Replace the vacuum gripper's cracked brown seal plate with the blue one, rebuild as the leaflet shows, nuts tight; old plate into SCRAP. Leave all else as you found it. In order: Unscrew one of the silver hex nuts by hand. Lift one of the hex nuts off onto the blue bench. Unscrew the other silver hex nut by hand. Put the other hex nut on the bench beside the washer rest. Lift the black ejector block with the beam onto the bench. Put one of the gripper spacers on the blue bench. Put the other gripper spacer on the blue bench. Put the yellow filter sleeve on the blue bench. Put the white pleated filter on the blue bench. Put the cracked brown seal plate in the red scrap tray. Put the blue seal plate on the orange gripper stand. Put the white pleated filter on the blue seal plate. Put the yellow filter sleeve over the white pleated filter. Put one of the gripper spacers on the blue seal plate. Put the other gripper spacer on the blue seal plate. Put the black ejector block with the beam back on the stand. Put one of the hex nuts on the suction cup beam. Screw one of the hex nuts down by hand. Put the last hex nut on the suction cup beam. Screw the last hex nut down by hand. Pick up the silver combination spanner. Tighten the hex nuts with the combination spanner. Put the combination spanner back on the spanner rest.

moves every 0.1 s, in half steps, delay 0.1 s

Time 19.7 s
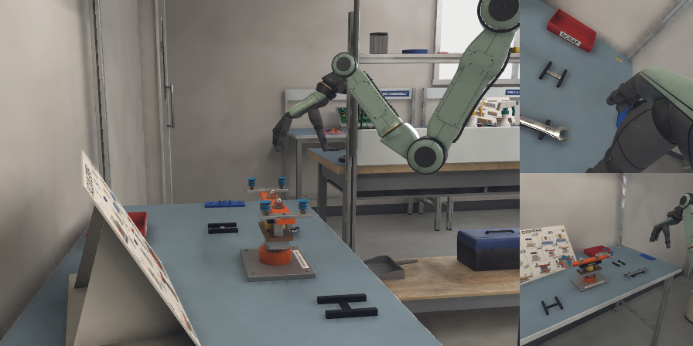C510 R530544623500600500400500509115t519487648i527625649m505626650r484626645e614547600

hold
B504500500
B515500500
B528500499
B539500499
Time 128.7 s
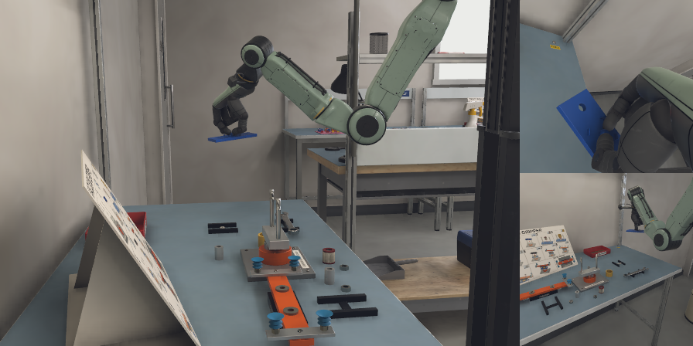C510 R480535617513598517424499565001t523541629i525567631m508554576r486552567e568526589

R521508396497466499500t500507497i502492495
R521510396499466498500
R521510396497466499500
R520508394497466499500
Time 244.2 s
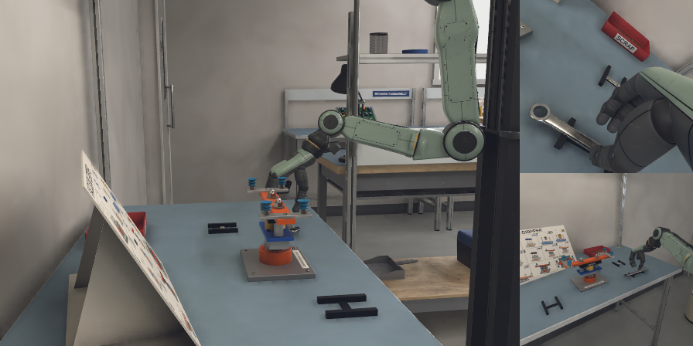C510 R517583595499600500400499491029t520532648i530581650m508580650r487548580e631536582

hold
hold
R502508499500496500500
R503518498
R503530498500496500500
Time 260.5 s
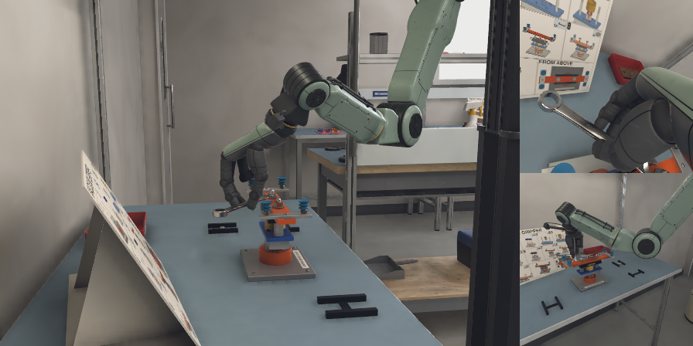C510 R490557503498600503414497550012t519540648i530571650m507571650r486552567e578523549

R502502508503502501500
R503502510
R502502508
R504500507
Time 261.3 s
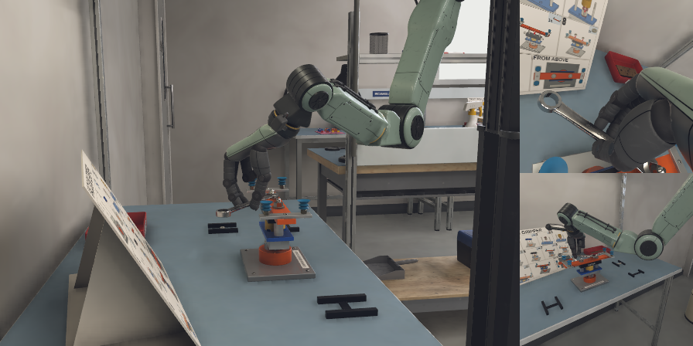C510 R492557505498600504414496551012t519540648i530571650m507571650r486552567e580524550

R505498504
R504498507
R502498508
R502500511
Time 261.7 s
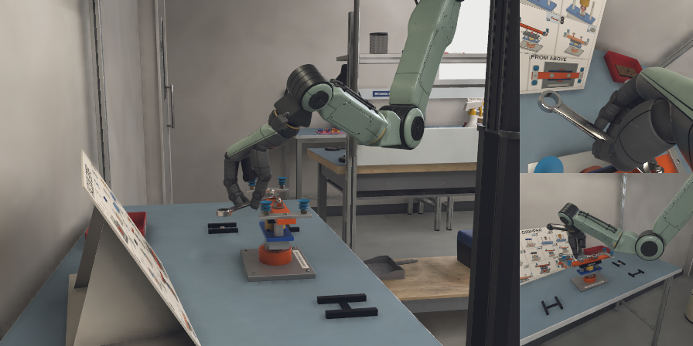C510 R492557506498600504414496551012t519540648i530571650m507571650r486552567e580524551

R502500508
hold
hold
R500498500
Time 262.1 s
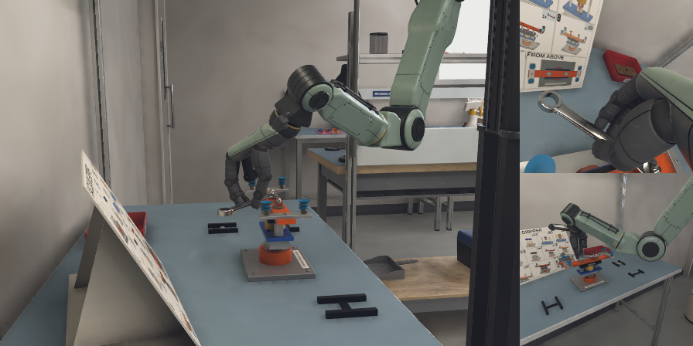C510 R492557508498600504414496551012t519540648i530571650m507571650r486552567e581525552

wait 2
R500498504
R500498507500502500500
R494500510500510500500
R488500511500518500500
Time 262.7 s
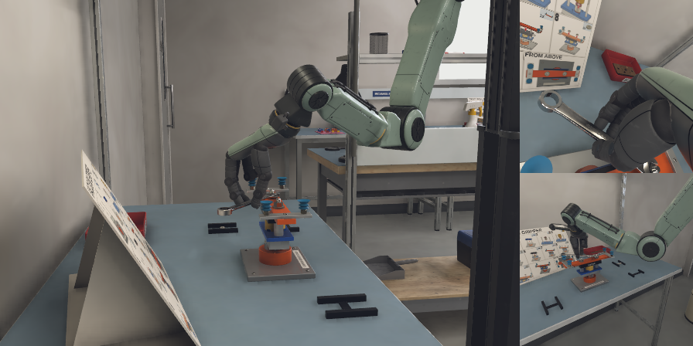C510 R492557509498600504415496552012t519540648i530571650m507571650r486552567e581525552

R485498511500522500500
R484498512500522500500
R483498514500522500500
R482498517500524500500
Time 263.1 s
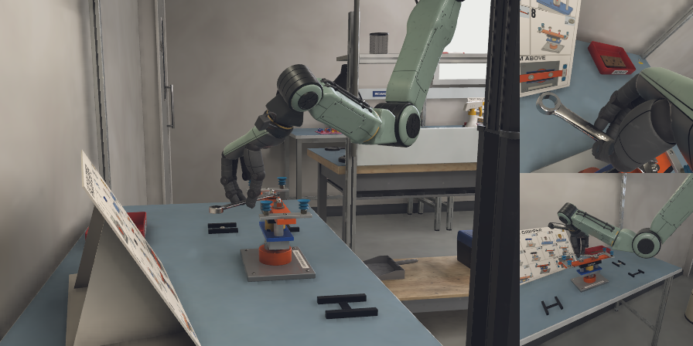C510 R490557511499600504424497565012t518539648i530570650m507571650r486552567e577523550

R482498517501524502500
R484500516503520501500
R491500512502512499500i499491497m500491497
R495498507
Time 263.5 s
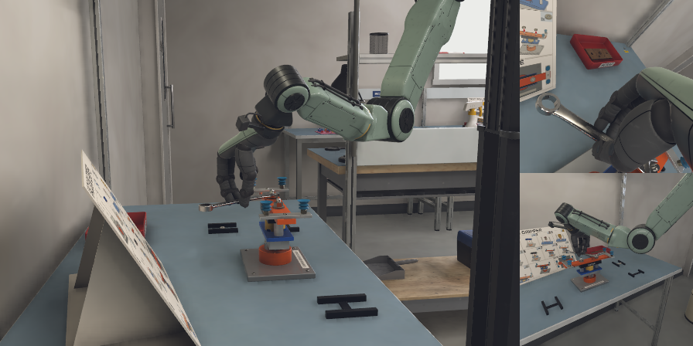C510 R487557514499600505435496576012t518539648i530569649m507570650r486552567e573520547

hold
hold
R502500499500492500500
R507500492500484500500
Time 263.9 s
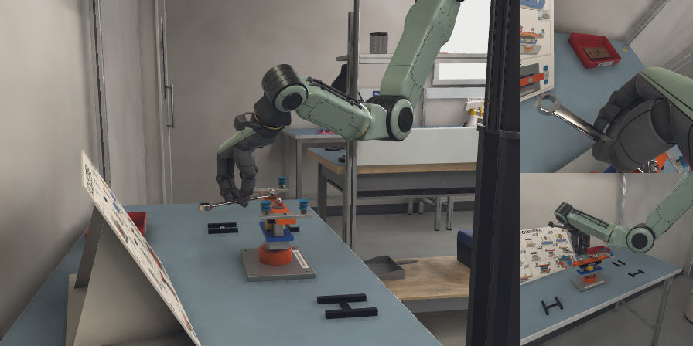C510 R487557514500600505435496576012t518538648i531569649m508570650r486552567e572519547

R504500486498484501500
R500500484498490501500
R499500487500494500500
hold
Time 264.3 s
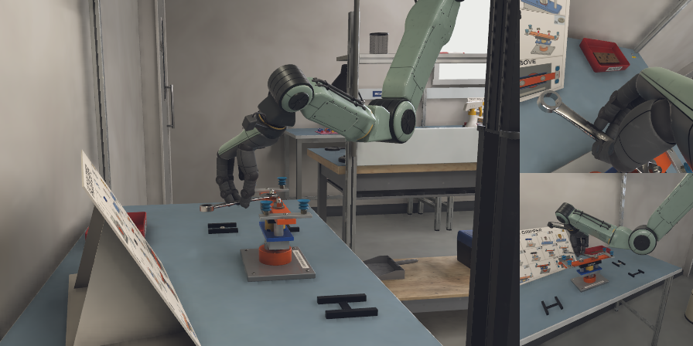C510 R487557511499600504429496570012t519539648i531570650m508570651r486552567e574520548

R499498498
hold
hold
hold
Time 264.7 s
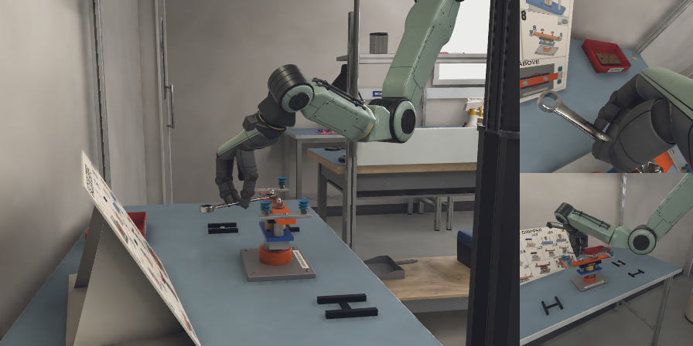C510 R487557510499600504428496569012t519539648i531570650m508570651r486552567e574520547

R496498493
R490498487
R487498482
R488498484
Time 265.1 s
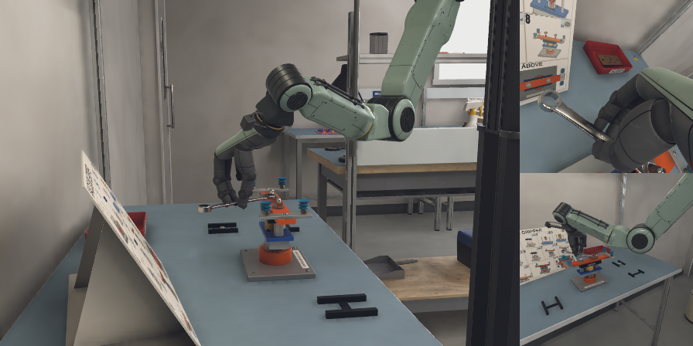C510 R486557508499600504428496569012t519539648i531570650m508570651r486552567e573519546

Rt503523492i498490496m500490495
R499498498
hold
hold
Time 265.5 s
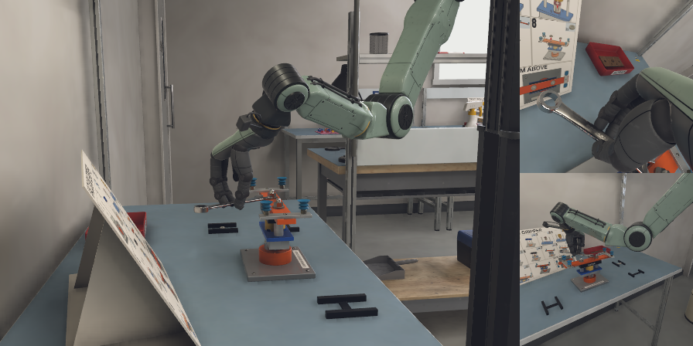C510 R484557507499600504428496569012t519539648i530570650m509571651r486552567e571517544

R500492500
R500482500
R501466502
R503456510500498500500
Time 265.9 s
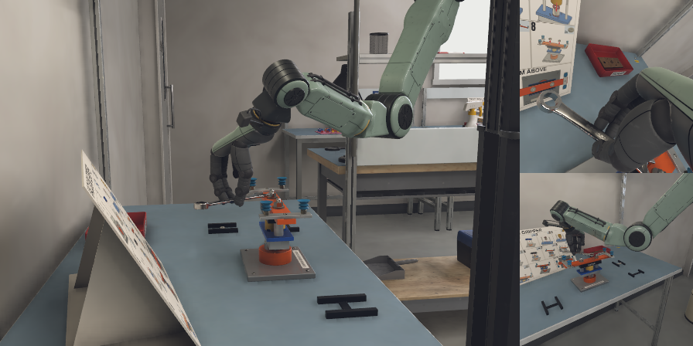C510 R485554507499600504428496569012t519539648i530570650m509571651r486552567e571517544

R507454521500494500500
R514460536500490500500
R522472554500486500500
R527486567502482499500
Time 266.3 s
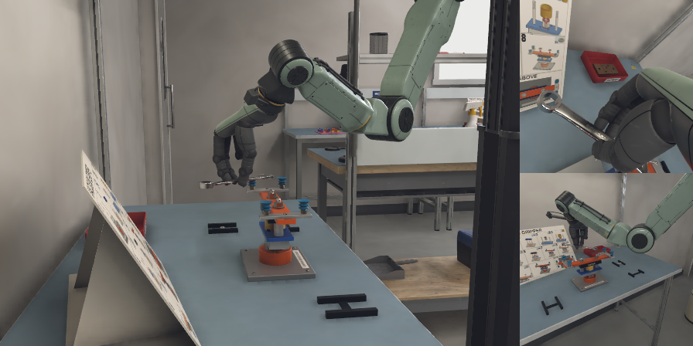C510 R487545512498600504424496565012t519539648i530570650m509571650r486552567e572519547

R529496575502478499500
R530498580501478497500
R531500582501478497500
R531500582500478500500
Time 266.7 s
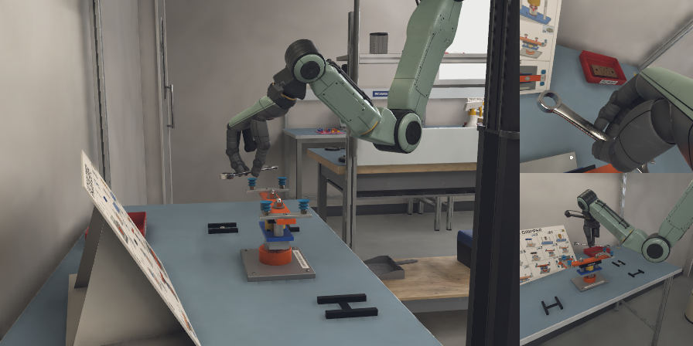C510 R493544529499600504414497552012t519539648i530570650m509571650r486552567e581528559

R531500582500478500500
R531500579502476499500
R531500579502476499500
R530500580502478499500
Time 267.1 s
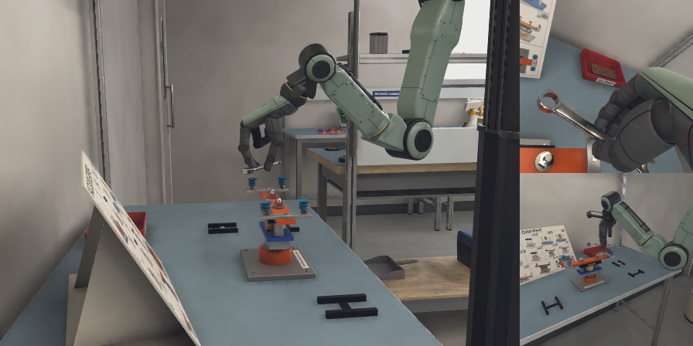C510 R500544547498600503406497535012t519539648i530570650m509571650r486552567e593534573

R530500580502478499500
R532500581500478500500
R532500581499478498500
R530500580502478499500
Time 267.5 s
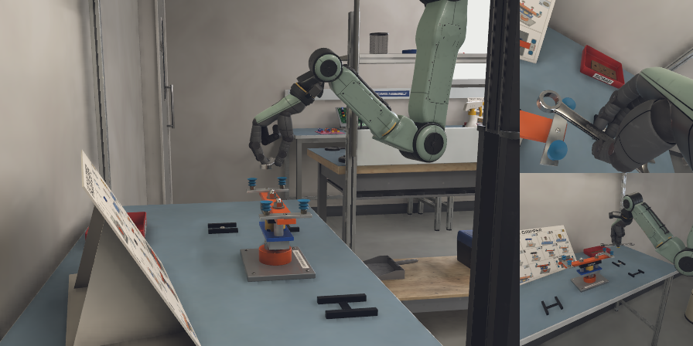C510 R507544565498600503402498518012t519539648i530570650m509571650r486552567e604536582

R530502580502478499500
R530506577502478499500
R529518575502480499500
R526534570502482499500t504523492i498491497m499489495
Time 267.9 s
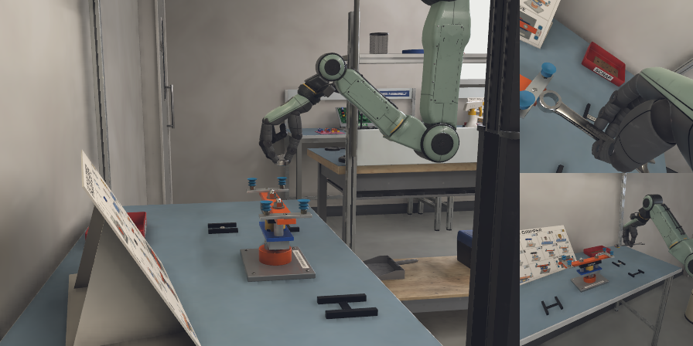C510 R513545582498600503400498500012t519539648i530570650m509571650r486552567e614537586

R523552556502486499500
R516568539502488499500
R508576523
R504578511500498500500
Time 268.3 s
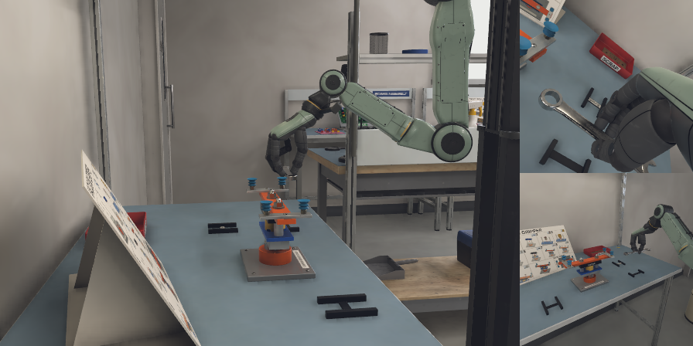C510 R517558593499600503401499490012t520539648i530571650m508570650r486552567e623537584

R502570503
R500558500
R502538499
R502522499
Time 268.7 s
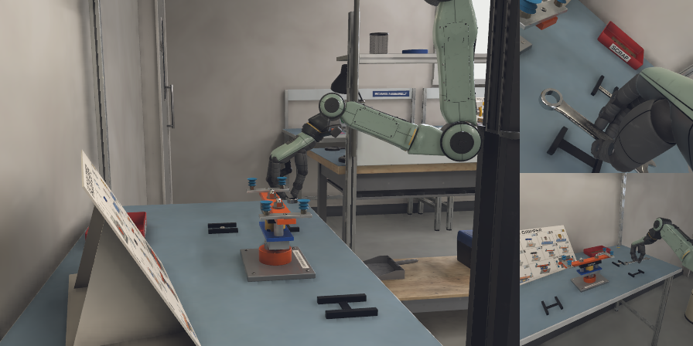C510 R518573594499600502401499489012t520539648i530571650m508570650r486552567e629536583

R499510498
hold
R500498500
hold
R500500500
